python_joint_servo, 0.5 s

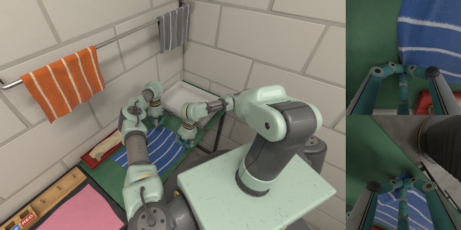R joints 71 27 -85 114 104 -106 -14, 428 -58 833, 5 10 -99, -68 73 4, 1, tips 0 -10 143, 7 3 143, -7 3 143. L joints 87 -3 -112 40 136 -96 46, 607 22 836, -10 4 -99, -91 40 10, 1, tips 0 9 143, 7 -3 142, -7 -4 142. Torso joints 347. Base. Camera -64 210 1625, 64 -27 -72, -42 -91 -3
right.servo_j([1.236, 0.470, -1.484, 1.988, 1.809, -1.850, -0.240])
right.gripper.move(0.001)
right.move_thumb(0.000, -0.010, 0.143)
right.move_index(0.007, 0.003, 0.143)
right.move_middle(-0.007, 0.003, 0.143)
left.servo_j([1.521, -0.056, -1.949, 0.691, 2.366, -1.667, 0.808])
left.gripper.move(0.001)
left.move_thumb(0.000, 0.009, 0.143)
left.move_index(0.007, -0.003, 0.142)
left.move_middle(-0.007, -0.004, 0.142)
torso.move(0.347)
base.move(0.000, 0.000, 0.000)

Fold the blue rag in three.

right.servo_j([1.240, 0.469, -1.484, 1.988, 1.814, -1.851, -0.240])
right.gripper.move(0.022)
right.move_thumb(0.000, -0.021, 0.149)
right.move_index(0.017, 0.010, 0.148)
right.move_middle(-0.013, 0.008, 0.147)
left.servo_j([1.519, -0.059, -1.948, 0.682, 2.368, -1.670, 0.804])
left.gripper.move(0.027)
left.move_thumb(0.000, -0.015, 0.127)
left.move_index(-0.021, 0.012, 0.117)
left.move_middle(0.022, 0.012, 0.117)
